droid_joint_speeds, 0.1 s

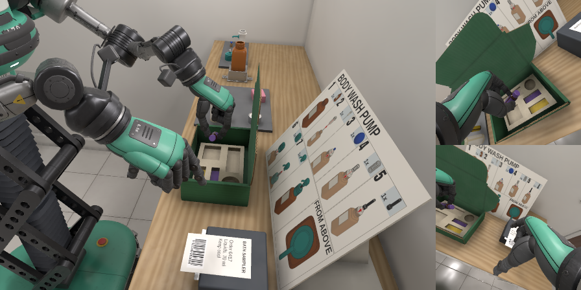R joints 40 68 -33 113 64 -65 41, 502 -266 188, -1 23 -97, 100 0 -1, 72, tips 15 -12 123, 15 105 124, 6 44 75, -10 40 66, -21 39 60. L joints 54 6 -52 83 17 -89 47, 558 -35 128, -3 2 -100, -100 5 3, 5, tips 15 -32 124, 16 -60 126, 7 -45 63, -11 -42 56, -22 -42 51. Torso joints 334. Base. Camera 611 -642 535, -6 81 -59, 99 10 4

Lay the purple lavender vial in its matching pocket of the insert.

[0.01, -0.01, 0.00, -0.01, 0.00, -0.02, 0.00, 0.25, 0.000, 0.000, 0.000, 0.000, 0.000, 0.000, 0.000, 0.000, 0.000, 0.000, 0.000, 0.000, 0.000, 0.000, 0.000, 0.43, -0.44, -0.90, -0.98, 0.02, 0.14, 0.39, 1.00, 0.000, 0.000, 0.000, 0.000, 0.000, 0.000, 0.000, 0.000, 0.000, 0.000, 0.000, 0.000, 0.000, 0.000, 0.000, -0.003, 0.000, 0.000, 0.00]
